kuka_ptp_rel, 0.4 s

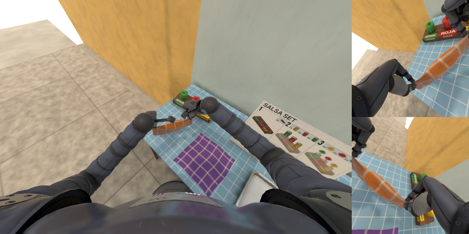R joints 32 28 -47 110 27 -76 28, 515 -73 171, 1 1 -100, 90 43 1, 0, tips 15 27 124, 19 39 121, 6 45 63, -10 43 56, -22 42 51. L joints 16 21 -40 124 -2 -98 50, 453 114 169, 0 0 -100, -99 -13 0, 0, tips 15 -34 124, 17 -48 124, 6 -45 63, -10 -43 56, -22 -42 51. Torso joints 820. Base. Head 0 55. Camera 122 0 721, 57 0 -82, 0 -100 0

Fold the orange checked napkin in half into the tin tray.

R: PTP_REL {A1 -5.64, A2 1.04, A3 1.24, A4 12.01, A5 -9.92, A6 -11.82, A7 14.01}
R: GRIP(0.0)
L: PTP_REL {A1 2.13, A2 2.90, A3 0.90, A4 2.13, A5 9.69, A6 3.74, A7 -8.94}
L: GRIP(0.2)
